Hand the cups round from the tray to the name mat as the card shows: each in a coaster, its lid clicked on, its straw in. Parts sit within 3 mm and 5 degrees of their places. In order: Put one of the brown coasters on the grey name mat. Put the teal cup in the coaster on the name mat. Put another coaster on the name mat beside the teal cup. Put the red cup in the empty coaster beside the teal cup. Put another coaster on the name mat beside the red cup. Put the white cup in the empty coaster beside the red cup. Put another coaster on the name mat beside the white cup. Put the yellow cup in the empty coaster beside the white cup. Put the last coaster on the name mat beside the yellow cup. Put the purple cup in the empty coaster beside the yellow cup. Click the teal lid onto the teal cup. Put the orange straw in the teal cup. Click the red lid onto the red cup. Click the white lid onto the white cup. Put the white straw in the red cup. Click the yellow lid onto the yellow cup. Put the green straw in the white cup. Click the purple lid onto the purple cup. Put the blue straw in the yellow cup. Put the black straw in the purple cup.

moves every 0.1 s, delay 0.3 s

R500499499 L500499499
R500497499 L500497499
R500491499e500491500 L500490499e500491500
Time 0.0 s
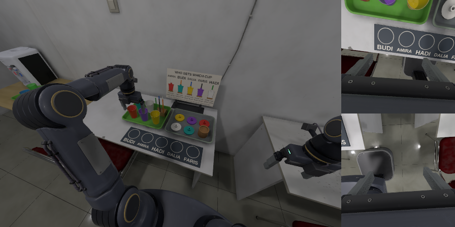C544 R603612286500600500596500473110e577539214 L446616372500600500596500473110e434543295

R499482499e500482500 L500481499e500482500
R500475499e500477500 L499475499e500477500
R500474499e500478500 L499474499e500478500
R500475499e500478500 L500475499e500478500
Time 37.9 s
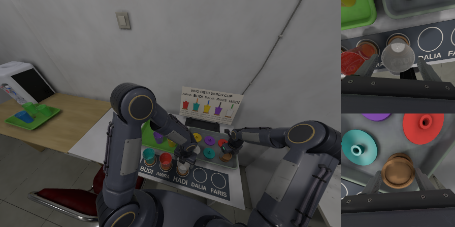C544 R588684336500600500595500531070e594565288 L518665318500600500586500449088e472546303

R451498471500486500500 L481500549500497500503
R452502471500486500500 L480505550500498501500
R452505470500486500500 L481508551501498500500
R453508470499486500500 L482510550501497500500
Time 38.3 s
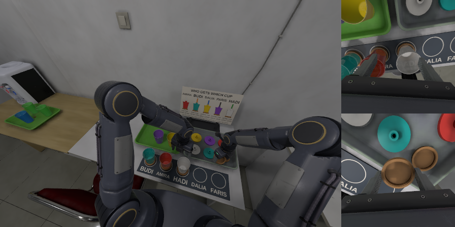C544 R572681326500600500589500547070e586558285 L512662334500600499588499452091e465546307

R455511472499487500500 L482510548501497500500
R463513477500489500500 L485509541
R473515483500491501500 L488508532500498500500
R485512490500494501500 L493505519
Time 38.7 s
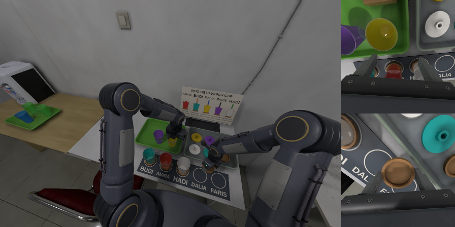C544 R553685314500600500578500563070e574555288 L505666355500600499589500455091e463553316

L497501507
hold
L500499499501500500500
hold
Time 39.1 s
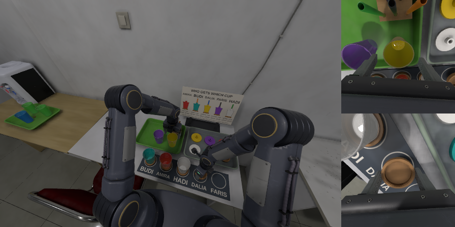C544 R545690310500600500571500570070e565557293 L501668364500600499590499457091e462557321

hold
hold
hold
L501499498
hold
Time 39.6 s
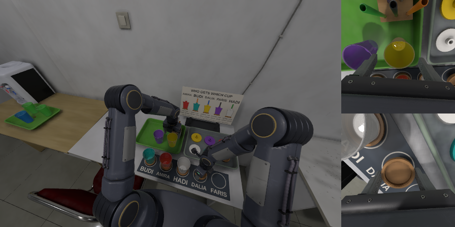C544 R545689310500600500571500570070e565557293 L501668364500600500590500457091e462557321

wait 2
R500508498 L501506499e500505506
R500515498 L502514499e503509509
R500515499 L502520499e506511510
R500511499 L501520499
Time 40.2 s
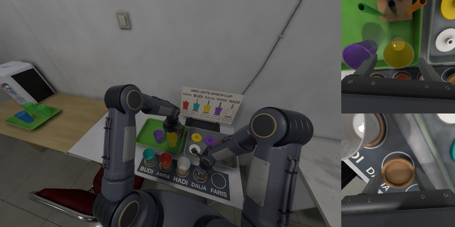C544 R545690310500600500571500570070e565558294 L501668364500600500590500457091e462558322

R500506499 L500514499
R500503499 L499509499
R500501499
L500501499
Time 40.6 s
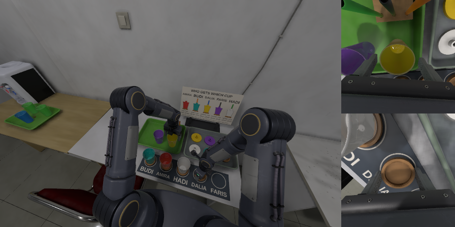C544 R545696309500600500571501570070e561561298 L502676364500600500590500457091e464562325

hold
R500501499500500500513 L500499499500500500479
L500499499
hold
hold
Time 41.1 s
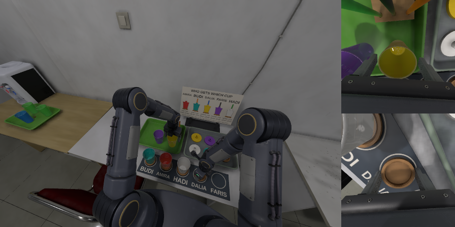C544 R545696309500600500571500570070e560561298 L502678364500600500590500457091e464562325

hold
hold
hold
L500499499500500500495
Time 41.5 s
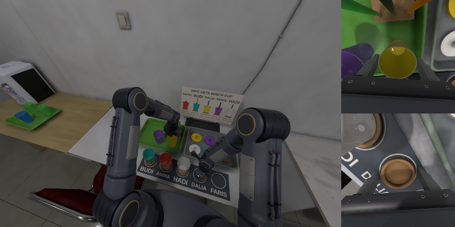C544 R545696309500600500571500570083e560562298 L502678364500600500590500457075e464562325

R500494500500501500500 L500493499
R500484500 L500482499
R508478503500503500503 L503472497
R520478510500507500500 L507469494500501500500
R532483518500511500500 L517474487500502500500
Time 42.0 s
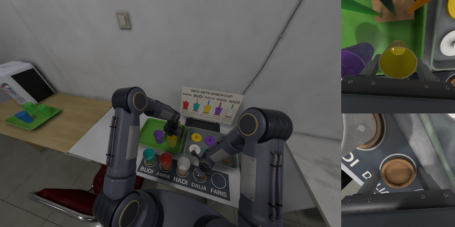C544 R545692310500600500572500569083e562560296 L502673364500600500590500457075e464561324

R540487524500513500500 L531480478500503500500
R544493526500514500500 L541488470500503501500
R546496527500514500500 L544493466500503501500
R545499526500513499500 L542498465500504500500
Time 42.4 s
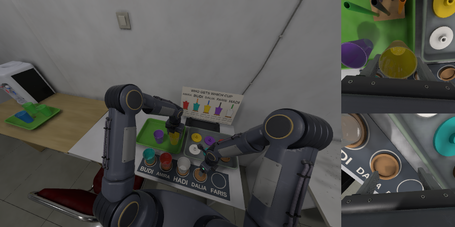C544 R557686317500600500581500559086e577557289 L509664359500600500589499455075e465555319

R545500527500513499500 L542500463500504499500
R543501526500513500500 L541501462500504499500
R543501526501513500500 L541503460500504500500
R535502521501511499500 L537505460500503500500
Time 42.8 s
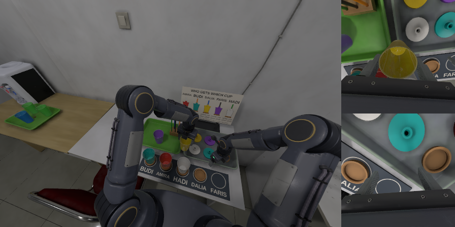C544 R576685328500600499591500542086e588561287 L527663345500600500587500450075e475554314

R526502515500509499500 L533507457500503499500
R516501509 L526509454500503499500
R506500504501502500500 L517512453500504500500
L505513458
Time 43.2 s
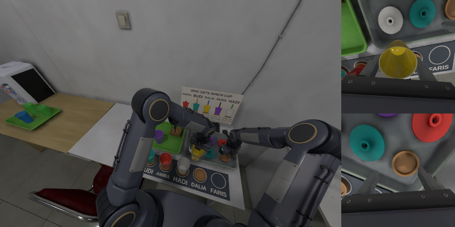C544 R591686337500600499596500527086e594567288 L543665328500600500584500446075e487554309

R499498499 L494510470500502500500
L490506483
L494502493499501499500
hold
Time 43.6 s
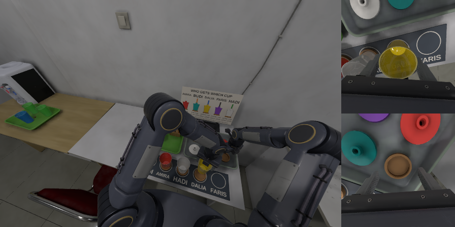C544 R593686339500600500597500525086e595567289 L546671311499600500582501442075e494554303

hold
hold
hold
hold
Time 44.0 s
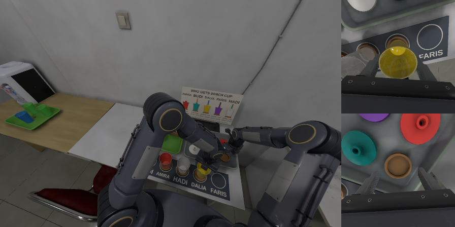C544 R593686339500600500597500525086e595567289 L545671310500600499581500442075e494554303

L498499500
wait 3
R499507500 L498504499
R499514500 L497509498
R499520500 L498512498
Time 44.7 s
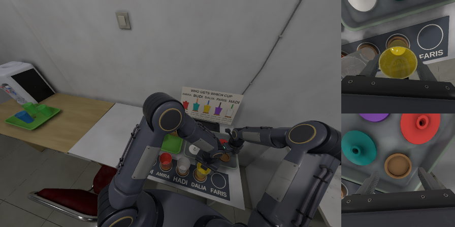C544 R593686339500600500597500525086e595567288 L545671310500600499581500442075e493553303

R499521500 L499511499
R499516500 L499507500
R499509500 L499503500
L499501499
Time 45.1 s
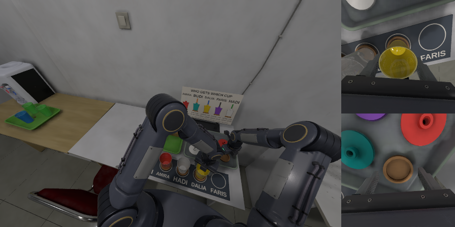C544 R593694339500600500597500525086e595572292 L545675310500600499581500442075e496555303

R499500499
hold
R499499499500500500478 L499500499500500500513
hold
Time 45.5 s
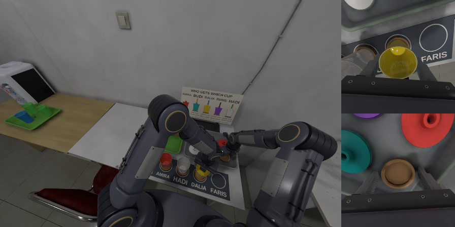C544 R593697339500600500597500525086e595574294 L545676310500600499581500442075e497556303

hold
R499499500
hold
hold
R499497499 L499497500
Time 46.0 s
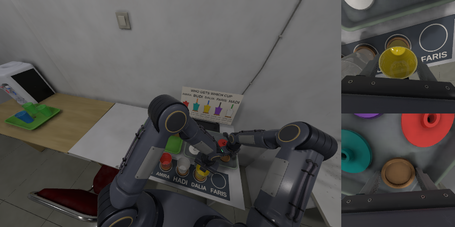C544 R593697339500600500597500525071e595574294 L545676310500600499581500442079e497556303

R499487499 L499488500e492496501
R498476498500499500500 L498477500e485491499
R494465492500494500500 L497465501e478485496
R489463482500488500500 L493461504500500500503e474483495
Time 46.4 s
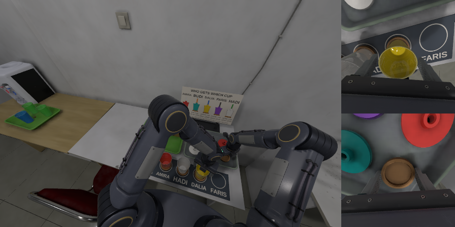C544 R593695339500600500597500525070e595573293 L545675310500600499581500442088e495555303

R482473469500484499500 L482465515500499500500e469485499
R476488459499483500500 L470475525e466489504
R472501454499483500500 L462485533500498500500e466493508
R472509453500484500500 L460493534e469496509
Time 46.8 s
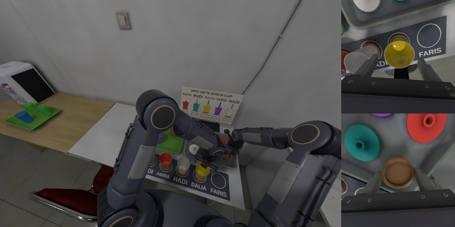C544 R590683334500600501593500536070e594561283 L543662311500600500581500442088e484548302

R473515454500484500500 L460499535e472499510
R475516458500485500500 L460502535501499501500e475501510
R480514467499488500500e488501510 L460504535500498501500
R486510477499492500500 L460505535500498500500
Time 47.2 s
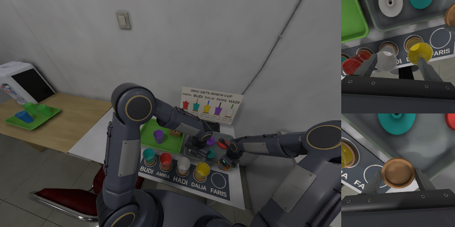C544 R579684315500600500582500557070e590556280 L528656325500600499582499443091e471546305

R493505487500496500500 L460507535
L460507535501499500500
R500500499500500500500 L460508535501498500500
R500500500 L461509534
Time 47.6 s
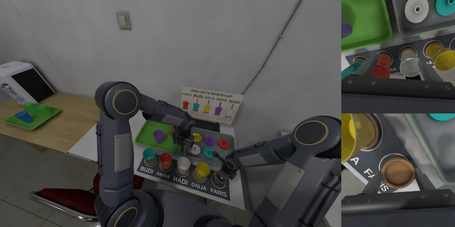C544 R572689302500600500572500570070e585556283 L510659342500600499584499445091e461547309

L461510534500498500500
L461511534
L462511533
L465510531501499501500
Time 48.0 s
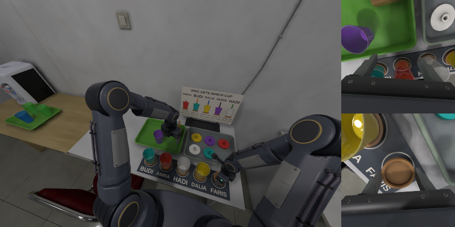C544 R572690302500600500572500570070e585556284 L495662355500600500585500447091e453551314

L472508524
L480506517500499500500
L489503508
hold
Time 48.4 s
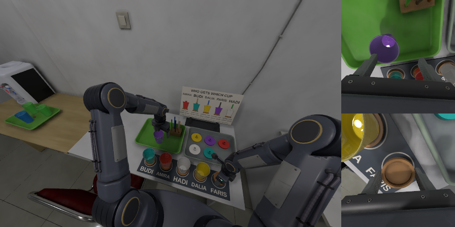C544 R572690302500600500572500570070e585556283 L479667369500600500586500448091e448556319

hold
hold
hold
R500500499 L501499499
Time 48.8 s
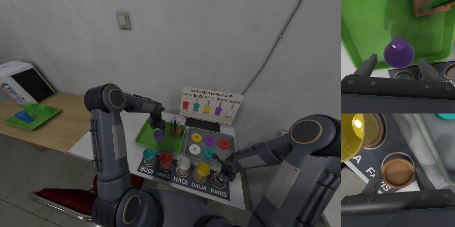C544 R572690302500600500572500570070e585556283 L476668371500600499586499449091e447557320

hold
hold
R500500499
hold
hold
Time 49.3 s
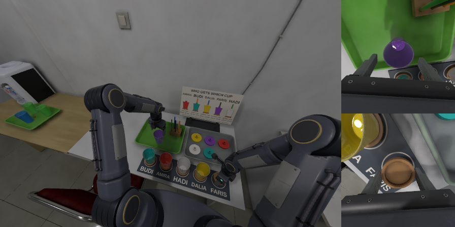C544 R572690302500600500572500570070e585556284 L477668371500600499586500449091e447557320

R500507499 L501507499
R501513498 L501514499
R501514498 L500520499
R500510499 L500520499
R499507499 L500515499
R499504499 L500509499
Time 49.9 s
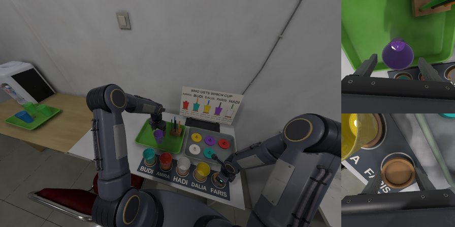C544 R572694302500600500572500570070e583559288 L477673371500600499586500449091e448560323

R500501499 L500503499
L500501499
hold
R500500499500500500513 L500499499500500500479
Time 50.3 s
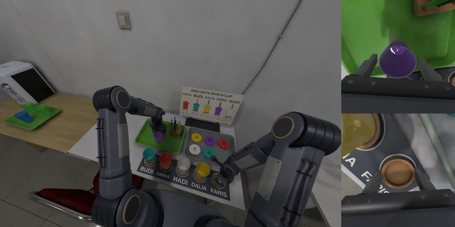C544 R572696302500600500572500570070e582560291 L477678371500600499586500449091e449562325

L500499499
hold
hold
hold
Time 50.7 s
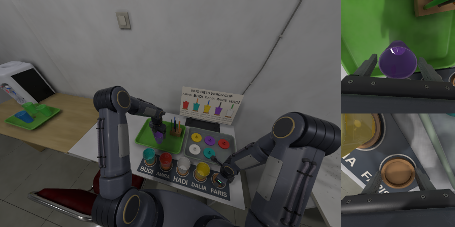C544 R572696302500600500572500570070e582560290 L477678371500600499586500449091e449562325

hold
R500498499 L500497499
R501489499 L500487499
R503479500500502500460 L501475498
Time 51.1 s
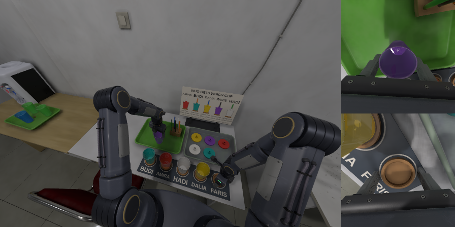C544 R572696302500600500572500570083e582561291 L477678371500600499586500449075e449562325

R513470502500508500460 L507469496
R524467504500513500460 L514470492500501500500
R534467506500516500460 L529473485
R539469508500517500471 L541477479500502500500
